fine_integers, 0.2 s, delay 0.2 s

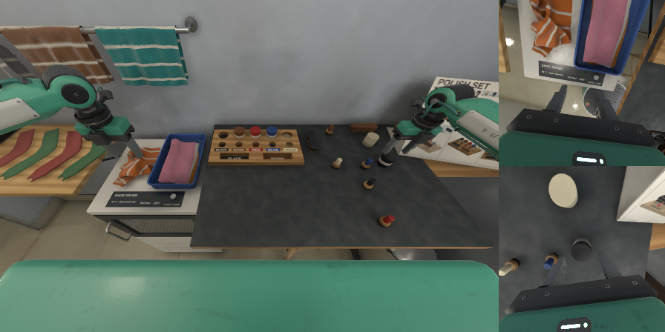R 564 -555 933, 0 0 -100, 0 -100 0, 64. L 477 381 1009, 0 0 -100, 0 -100 0, 58. Base. Head 0 52. Camera 129 0 1393, 61 0 -79, 0 -100 0
56435,-55482,93338,-31399,-68,28,6375,47734,38081,100946,-31369,-30,19,5759,0,0,0,24,9065

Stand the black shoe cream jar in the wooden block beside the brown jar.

56443,-55429,92169,-31408,-67,26,6375,47725,38076,100954,-31384,-31,19,5760,4,-4,-4,31,9064
